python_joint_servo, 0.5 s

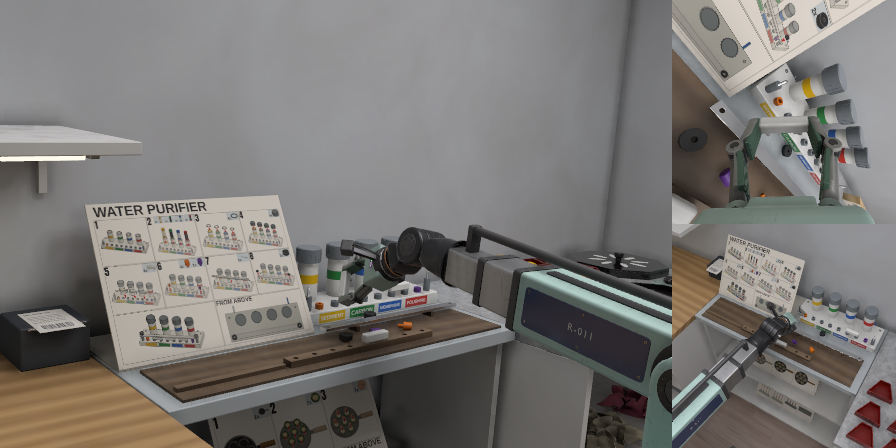R joints 8 94 66 66 12 -35 104, 832 -76 103, 86 1 -51, 45 -46 76, 59. Torso joints 546. Base. Camera -327 943 495, 75 -64 -17, -64 -77 6
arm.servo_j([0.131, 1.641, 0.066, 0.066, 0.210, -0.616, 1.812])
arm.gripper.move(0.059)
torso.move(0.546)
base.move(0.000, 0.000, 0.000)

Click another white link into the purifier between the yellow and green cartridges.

arm.servo_j([0.204, 1.571, 0.097, 0.097, 0.504, -0.413, 2.491])
arm.gripper.move(0.049)
